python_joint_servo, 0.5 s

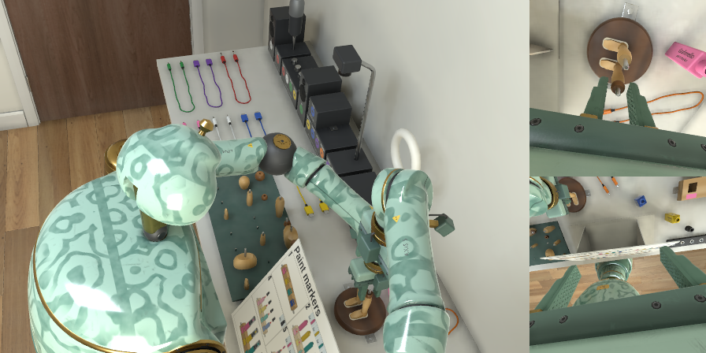R joints 136 33 -101 103 -94 115 -150, 412 -131 455, 0 0 -100, 0 -100 0, 110. L joints 88 8 -102 67 112 -89 -8, 534 27 114, 0 0 -100, 100 -8 0, 27. Torso joints 337. Base. Camera 1 -618 1322, 26 64 -72, 94 -33 4
right.servo_j([2.375, 0.573, -1.760, 1.794, -1.641, 2.013, -2.626])
right.gripper.move(0.110)
left.servo_j([1.532, 0.133, -1.776, 1.164, 1.962, -1.546, -0.138])
left.gripper.move(0.027)
torso.move(0.337)
base.move(0.000, 0.000, 0.000)

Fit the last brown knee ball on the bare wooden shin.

right.servo_j([2.375, 0.572, -1.760, 1.793, -1.641, 2.013, -2.625])
left.servo_j([1.613, 0.206, -1.786, 1.280, 2.027, -1.579, -0.096])
